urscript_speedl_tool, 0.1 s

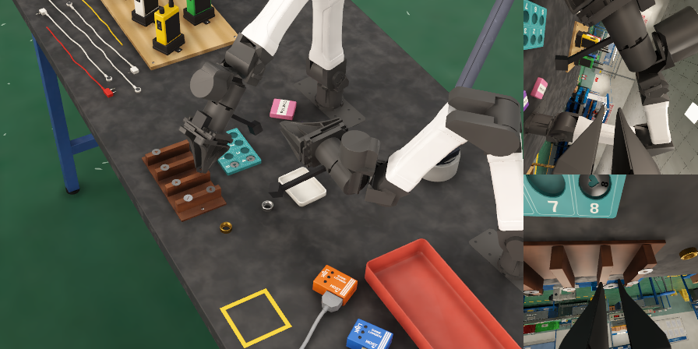R -113 1301 1297, -46 75 -47, 72 1 -69, 18. L 57 1179 1281, -48 -4 88, -8 -99 -9, 16. Camera 2207, 1 71 70, 100 -1 0

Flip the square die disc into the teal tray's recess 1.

speedl(in_tool([-0.060, 0.044, -0.110, -0.39, -0.11, -0.49]), a=5) # right
rq_move(197) # right
speedl(in_tool([0.000, 0.000, 0.000, 0.00, 0.00, 0.00]), a=5) # left
rq_move(201) # left
